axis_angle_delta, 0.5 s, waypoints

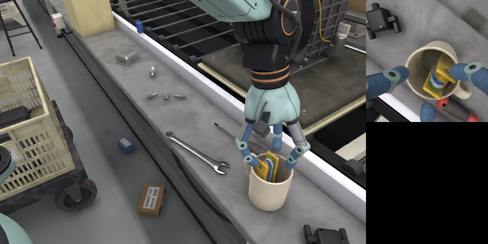R 424 343 129, 17 -15 -97, -76 61 -23, 54, tips 0 -32 147, 33 19 147, -30 18 146. Camera 369 -41 521, -23 73 -64, 97 24 -7

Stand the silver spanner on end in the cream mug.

position: -0.2 0.1 0.8; rotation: 0.06 0.13 0.99 3.5; gripper: 4.8; thumb: 0.0 0.0 0.0; index: -0.4 -0.3 0.0; middle: 0.1 -0.1 0.0
